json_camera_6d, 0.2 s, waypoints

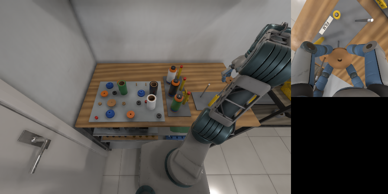R 507 -100 682, 0 57 82, 8 -82 57, 52, tips 0 -35 157, 36 0 157, 0 36 157, -35 0 157. Base. Head 2 55. Camera 686, 0 -57 -82
{"arm": {"position": [0.507, -0.100, 0.682], "rotation": [-0.997, -0.068, 0.043, 0.080, -0.816, 0.572], "gripper": 0.052, "thumb": [0.000, -0.035, 0.157], "index": [0.036, 0.000, 0.157], "middle": [0.000, 0.036, 0.157], "ring": [-0.035, 0.000, 0.157]}, "base": [0.000, 0.000, 0.000], "head": [0.033, 0.960]}

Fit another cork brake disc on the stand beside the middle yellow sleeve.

{"arm": {"position": [0.514, -0.098, 0.687], "rotation": [-0.997, -0.067, 0.050, 0.083, -0.818, 0.569], "gripper": 0.037, "thumb": [0.000, -0.024, 0.154], "index": [0.021, -0.001, 0.152], "middle": [0.001, 0.020, 0.151], "ring": [-0.021, -0.001, 0.152]}, "base": [0.000, 0.000, 0.000], "head": [0.033, 0.960]}
